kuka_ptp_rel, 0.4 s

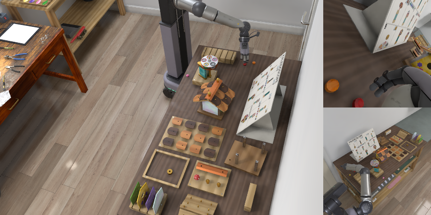R joints 112 31 41 74 -99 -68 107, 614 -267 45, 0 0 -100, 46 -89 0, 28, tips 13 19 104, 20 60 105, 5 59 105, -8 33 55. Torso joints 736. Base. Camera 1224 -1727 1527, -45 46 -77, 81 57 -13

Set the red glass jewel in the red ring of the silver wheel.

PTP_REL {A1 -2.56, A2 -0.82, A3 -0.92, A4 -0.92, A5 -0.87, A6 2.13, A7 1.79}
GRIP(28.2)
